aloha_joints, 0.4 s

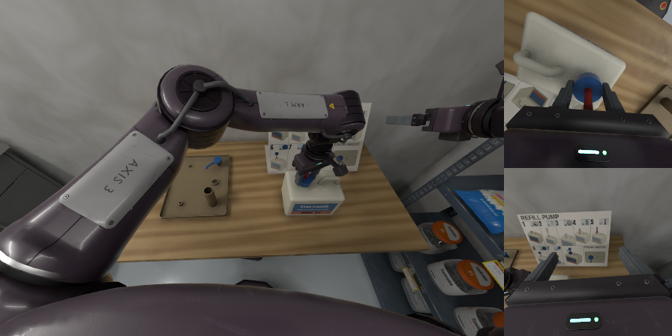R joints 38 103 -24 120 -43 1 -71, 545 -380 1241, 80 17 -57, 21 -98 0, 110. L joints 105 -20 -114 57 -72 27 -164, 486 -149 1027, 0 0 -100, -45 89 0, 49. Torso joints 807. Base. Camera 131 2 1512, 62 6 -78, 9 -100 0
[1.834, -0.356, -1.991, 0.995, -1.262, 0.478, -2.866, 0.45, 0.660, 1.806, -0.427, 2.090, -0.749, 0.024, -1.243, 1.00, 0.807, 0.000, 0.000, 0.000]

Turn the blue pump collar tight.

[1.834, -0.354, -1.990, 0.999, -1.261, 0.474, -2.862, 0.54, 0.660, 1.806, -0.428, 2.090, -0.749, 0.024, -1.243, 1.00, 0.807, 0.000, 0.000, 0.000]
